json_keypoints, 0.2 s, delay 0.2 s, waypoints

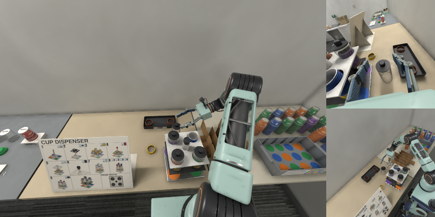R 521 -15 162, -10 90 -43, 99 11 1, 82. Base. Camera 2 130 774, 72 -4 -69, -6 -100 0
{"arm": {"points": [532.7, -123.2, 213.5, 470.4, -21.1, 161.9, 571.5, -9.6, 162.8]}, "base": [0.0, 0.0, 0.000]}

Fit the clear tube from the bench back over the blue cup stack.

{"arm": {"points": [531.5, -121.3, 211.7, 469.8, -18.9, 159.7, 570.9, -8.1, 160.4]}, "base": [0.4, 0.0, 0.000]}
